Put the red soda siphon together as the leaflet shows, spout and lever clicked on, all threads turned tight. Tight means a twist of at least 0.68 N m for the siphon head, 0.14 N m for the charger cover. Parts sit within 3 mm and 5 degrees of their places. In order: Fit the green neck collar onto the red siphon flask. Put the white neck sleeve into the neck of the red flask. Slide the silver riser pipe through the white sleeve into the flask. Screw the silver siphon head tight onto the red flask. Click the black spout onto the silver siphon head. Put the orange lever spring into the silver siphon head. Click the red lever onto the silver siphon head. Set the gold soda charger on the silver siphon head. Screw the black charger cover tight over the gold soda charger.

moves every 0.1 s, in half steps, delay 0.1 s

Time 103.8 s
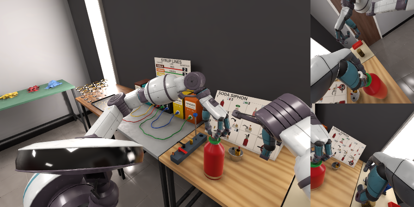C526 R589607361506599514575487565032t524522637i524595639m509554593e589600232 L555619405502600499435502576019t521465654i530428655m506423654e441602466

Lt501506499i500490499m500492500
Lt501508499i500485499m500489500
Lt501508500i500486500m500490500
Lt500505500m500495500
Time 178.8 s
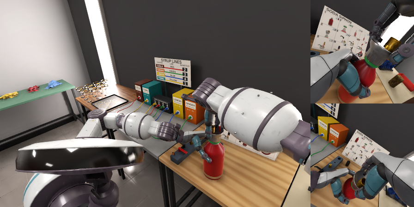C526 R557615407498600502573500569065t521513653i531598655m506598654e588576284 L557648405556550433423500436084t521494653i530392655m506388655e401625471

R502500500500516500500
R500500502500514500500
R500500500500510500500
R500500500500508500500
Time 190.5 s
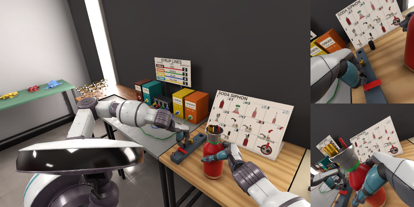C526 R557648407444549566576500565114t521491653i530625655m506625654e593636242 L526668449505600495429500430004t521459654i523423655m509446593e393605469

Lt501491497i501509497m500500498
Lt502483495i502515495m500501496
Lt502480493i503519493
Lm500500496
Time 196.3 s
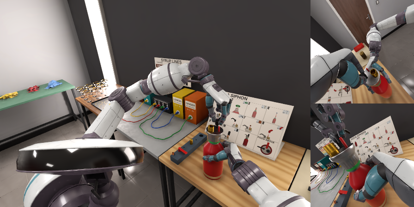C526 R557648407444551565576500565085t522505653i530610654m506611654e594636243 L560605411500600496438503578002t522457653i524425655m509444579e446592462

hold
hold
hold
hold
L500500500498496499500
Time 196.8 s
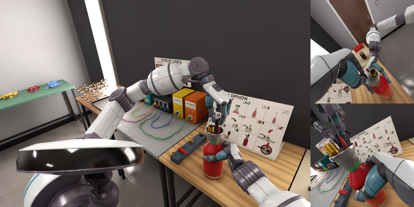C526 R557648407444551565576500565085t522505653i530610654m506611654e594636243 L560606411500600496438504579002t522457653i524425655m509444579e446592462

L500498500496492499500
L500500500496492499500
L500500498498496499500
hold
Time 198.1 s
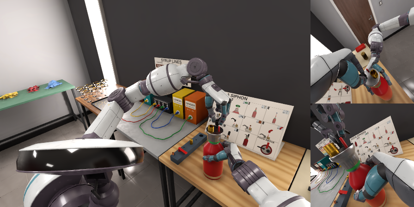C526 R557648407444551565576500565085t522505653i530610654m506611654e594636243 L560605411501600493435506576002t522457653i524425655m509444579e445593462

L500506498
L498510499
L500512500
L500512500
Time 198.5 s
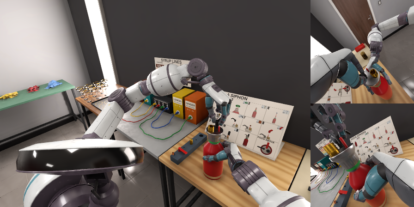C526 R557648407444551565576500565085t522505653i530610654m506611654e594636243 L560607410501600494436505577002t522457653i524425655m509444579e444594463

L500512500e496498501
L500510500
L500506500
L500506500
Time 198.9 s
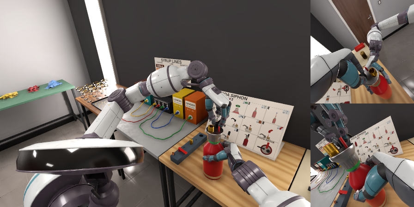C526 R557648407444551566576500565085t522505653i530610654m506611654e594636243 L560609410501600494436505577002t522457653i524425655m509444579e444594463

Rt500531498m501488500 L500506500
hold
L500504500
hold
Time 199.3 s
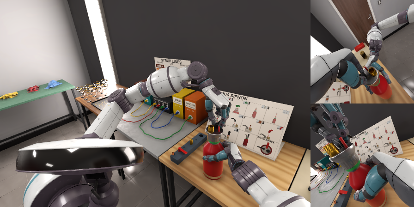C526 R557648407444551566576500565085t522505653i530610654m506611655e594636243 L560610410501600494436506577002t522457653i524425655m509444579e443594463

hold
L500500500
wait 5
L500502500
L500504500
L500508500
L500510500
L500512500
L502514501
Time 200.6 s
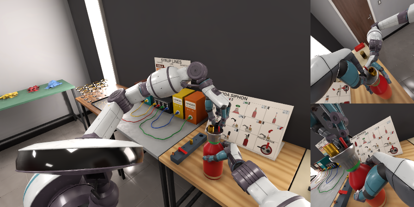C526 R557648407444551565576500565085t521505653i530610654m506611655e594636243 L560610410502600494436506577002t522457653i524425655m509444579e443595463

L502516501
L502518500500500502500
L500518500
hold
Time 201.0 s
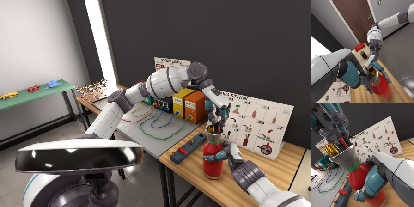C526 R557648407444551565576500565085t521505653i530610654m506611655e594636243 L560610410501600494436506576002t522456653i524425655m509444579e443595463

L502520500
hold
Lt502482494
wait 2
L500512502
L502506501
L502500500
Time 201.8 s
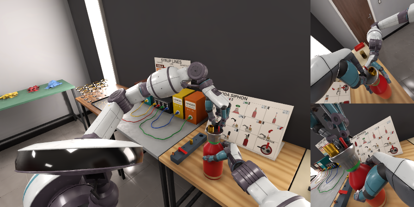C526 R557648407444551565576500565085t521505653i530610654m506611655e594636243 L560610411501600494436505576001t521456653i524425655m509444579e444595463

L500494500
L500494500
Lt502485496i503516495
Lt502483495i503518494
Lt502481494i503519494
hold
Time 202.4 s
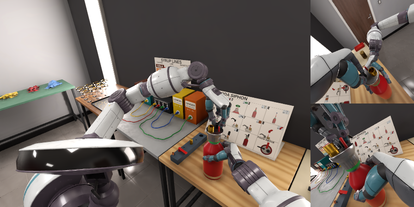C526 R557648407444551565576500565085t521505653i530610654m506611655e594636243 L560610410501600494436505577002t521457653i524425655m509444579e444595463

hold
L500500500
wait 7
Lt502487496i502513496
Lt501496499i501504499
Lt500501500i500499500
Rt502531498m501488499
Lt500501500
Li500499500
Lt500503500i499497500
R500500500 Lt500506499i499495499m500500502
Lt500505500i499497500m500502508
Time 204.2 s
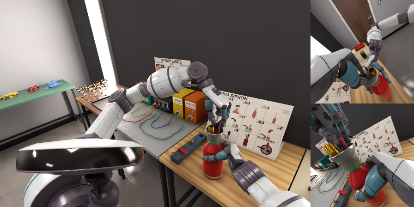C526 R557648407444551565576500565085t522505653i530610654m506611655e594636243 L560610411501600494436505577007t521460653i523421655m509444579e444595463

Li500499500m500501505
Lm500501508
Lm500500506
Lm500500506
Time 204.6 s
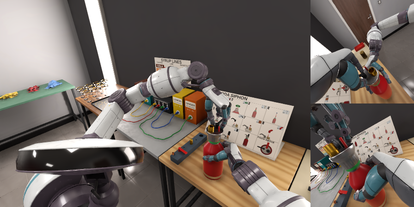C526 R557648407444551565576500565085t522505653i530610654m506611655e594636243 L560610410501600494436505577012t521465653i523419655m509446587e444595463

hold
Lm500500502
Lt501499500i500502500m500500502
L500486500t501497499i501504499
L500462500t501494499i501507499m500500498
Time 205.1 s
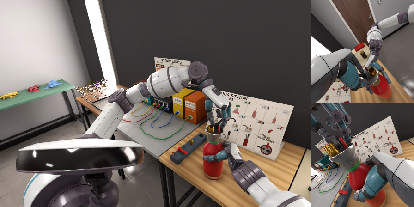C526 R557648407444551565576500565085t522505653i530610654m506611655e594636243 L560610410501600494436505577011t521464653i523420655m509446593e444595463

L493440504500496500500t500499500i500501500m499500500
L484432508500492500500e488460493
L468444514500482500500i499497500e463466501
L457468519500472500500m500500501e436478510
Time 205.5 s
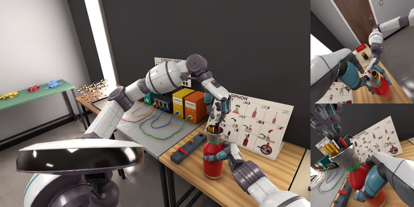C526 R557648407444551565576500565085t522505653i530610655m506611655e594636243 L558598412501600494433505574007t522462653i524422655m508446593e441588462

L448494523500464500500e419486514
L449510525502460501500
L452518522502460501500
L455528519500462502500
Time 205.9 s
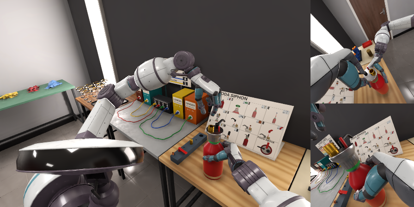C526 R557648407444551565576500565085t522505653i530610654m506611655e594636243 L548597416502600496416504555009t521463653i523422655m508446593e425586465

L459538518500462500500
L461546518500462502500
L463548517500462502500e436500501
L463548517500462502500
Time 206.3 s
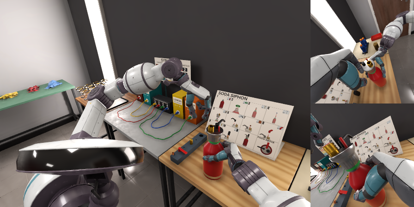C526 R557648407444551565576500565085t522505653i530610654m506611655e594636243 L540605420502600496405503530009t521463653i523421655m508446593e411588467

L463546516502462500500
L463548516502462501500
L465548517500462502500e457518502
L465550517500462502500e468528504
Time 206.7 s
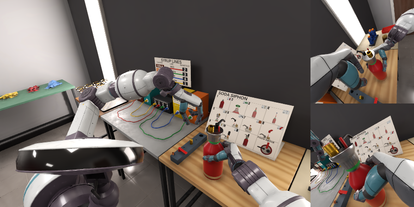C526 R557648407444551565576500565085t522505653i530610654m506611655e594636243 L532615424502600498400502503009t521463653i523421655m508446593e401590467

L465550517500462502500e468528504
L463548516502462501500
L463548516502462501500
L465548515500462502500
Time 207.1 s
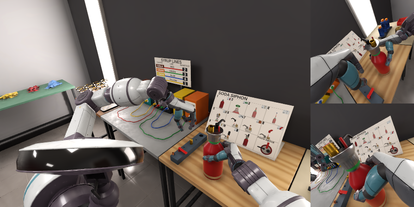C526 R557648407444551565576500565085t522505653i530610655m506611655e594636243 L525625428502600498403502476009t521463653i523421655m508446593e394594467

L465548517501462504500
L465550517501462504500
L463550516503462503500e483504498
L463548517502462501500e485506498
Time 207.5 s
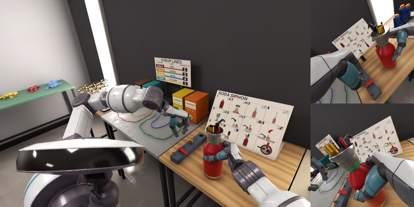C526 R557648407444551565576500565085t522505653i530610655m506611655e594636243 L518635431501600499413500451009t521463653i523421655m508446593e389597467

L465546517502462501500e489504499
L465550517501462504500
L468550514501466504500
L474552511500472502500
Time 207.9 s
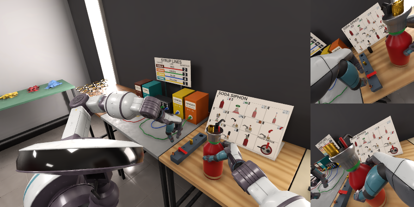C526 R557648407444551565576500565085t522505653i530610654m506611655e594636243 L511645435501600499429500430009t521463653i523421655m508446593e387599467

L485546506500484502500
L493536504500492502500
L498522500
hold
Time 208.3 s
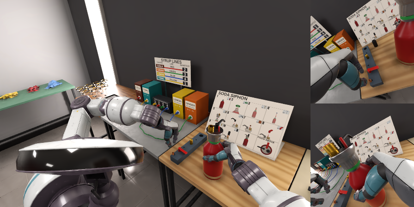C526 R557648407444551565576500565085t522505653i530610655m506611655e594636243 L508653436500600499437500422009t521463653i523421655m508446593e387602468

hold
hold
hold
L502522500
L502544500502502500500e502510501
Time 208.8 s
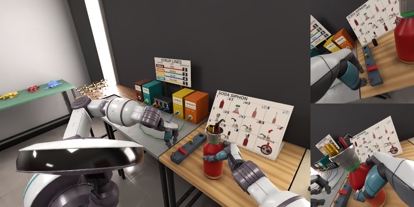C526 R557648407444551565576500565085t522505653i530610654m506611655e594636243 L508654436500600500437500422009t521463653i523421655m508446593e387602468

L502560500
L502554501
L500544502
L498532500
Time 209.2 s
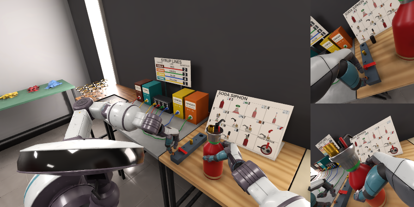C526 R557648407444551565576500565085t522505653i530610654m506611655e594636243 L508665436500600500436500423009t521463653i523421655m508446593e388606469

L500516498
L500506500
hold
L500500500
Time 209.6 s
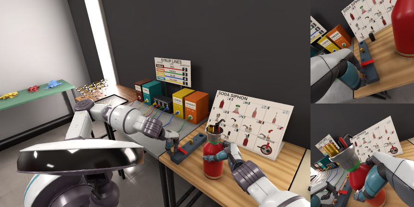C526 R557648407444551565576500565085t522505653i530610654m506611655e594636243 L508668436500600500436501423009t521463653i523421655m508446593e388607469

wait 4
L500502498
L497504497
L498506499
L500506500
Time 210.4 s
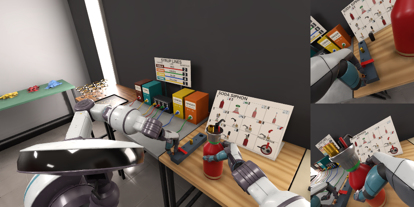C526 R557648407444551565576500565085t522505653i530610654m506611655e594636243 L508669436500600501436501423008t521463653i523422655m508446593e388608469

L500506500
L500500500
Li500499501
L500500500i500499501
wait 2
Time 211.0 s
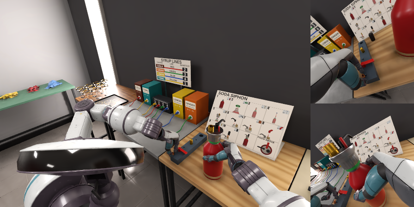C526 R557648407444551565576500565085t522505653i530610654m506611655e594636243 L508668436500600501436501423009t521463653i523421655m508446593e388608469

hold
L500498500t500497500i500504500
Lt500495500i501506500
L500498500i501507500
Lt500496500i501507500
Lt500496500i501506500
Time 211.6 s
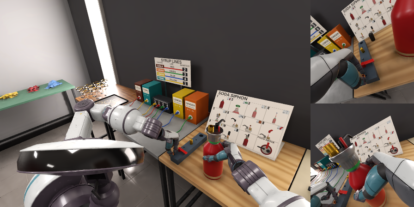C526 R557648407444551565576500565085t522505653i530610654m506611655e594636243 L508668436500600500436501423001t522458653i524427656m508446593e388608469

Lt500499500i500503499m500500499
Lt500496499i500505498m500500497
Lt501495498m500501496
Lt501492498i501506498m500500496
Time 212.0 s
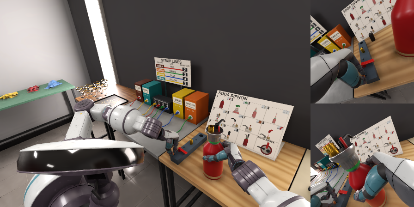C526 R557648407444551565576500565085t522505653i530610654m506611655e594636243 L508668436500600500436501423000t521458654i524430655m508446591e388608469

Lm501500496
Lt501494499m501500496
hold
Lm500500497
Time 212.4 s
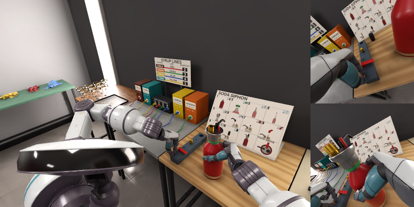C526 R557648407444551565576500565085t522505653i530610654m506611655e594636243 L508668436500600500436501423000t521457653i524430655m509446586e388608469

L502486500
L502466500
L502444500
L501434498
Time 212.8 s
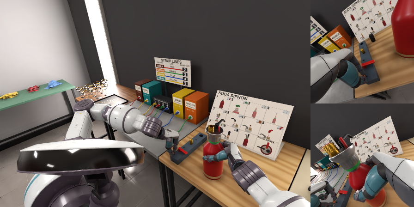C526 R557648407444551565576500565085t522505653i530610654m506611655e594636243 L508664436500600501436501423000t521457653i524430655m509446584e388606469

L509426494e511462495
L520424489e524458498
L534418481499502502500e547450497
L550414471e565446498
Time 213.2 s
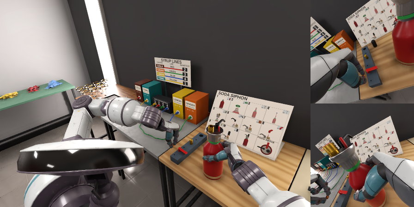C526 R557648407444551565576500565085t522505653i530610654m506611655e594636243 L511649434500600500436501423000t521457653i524430655m509446584e392598468

L561410462500504500500e577440493
L566406459e578438491
L564406461500504500500e581442486
L563408462e586466491
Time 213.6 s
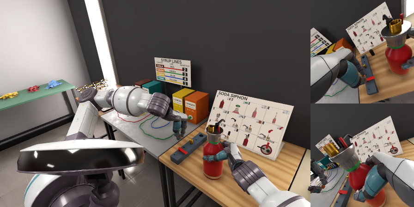C526 R557648407444551565576500565085t522505653i530610654m506611655e594636243 L523630427500600500435500424000t521457653i524430655m509446584e408586466

L563408462500504500500e590474488
L564410461e582462482
L564408461500504500500e573444471
L564408459
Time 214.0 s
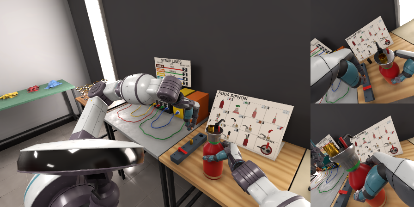C526 R557648407444551565576500565085t522505653i530609654m506611655e594636243 L535612419500600500433500426000t521457653i524430655m509446584e425577462

L570418458500504500500t503494498m500499499
L579436451
L582466450500504498500e585468460
L577496452e576482466
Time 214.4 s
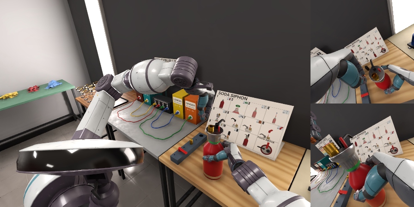C526 R557648407444551565576500565085t522505653i530610654m506611655e594636243 L550596409499600500431499427000t522457653i524430655m509445583e442569454

L553518466e552494479
L527526483
L506522499
hold
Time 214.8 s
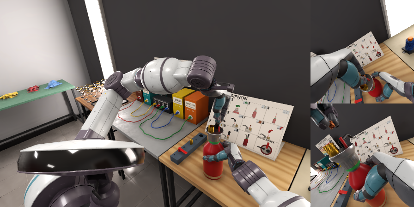C526 R557648407444551565576500565085t522505653i530610655m506611655e594636243 L559599403499600500430499428000t522457653i524430655m509445583e449569451

hold
Rt503531498m500489499
hold
hold
L498502500
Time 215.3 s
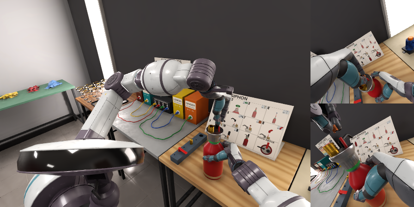C526 R557648407444551565576500565085t522505654i530610654m506611655e594636243 L559600403500600500430500428000t522457653i524430655m509445583e449569451

L500506500
L500510500
L500512500
L500512498t501494499i501505499
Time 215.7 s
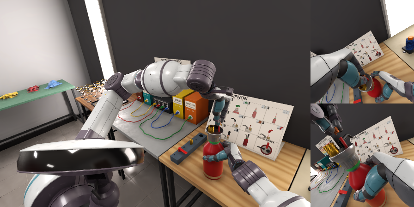C526 R557648407444551565576500565085t522505654i530610654m506611655e594636243 L559602404500600500431500428000t522457653i524430655m509445583e449570452

L500512498
L500512498
L500512500
L500512500
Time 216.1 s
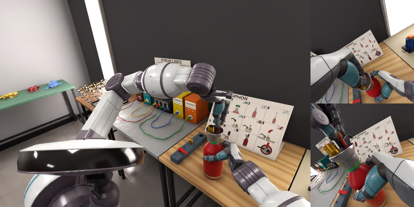C526 R557648407444551565576500565085t522505654i530610654m506611654e594636243 L559604403500600500430500428000t522457653i525429656m509445583e449571452

L500512500
L500512500
L500512500
L500512500
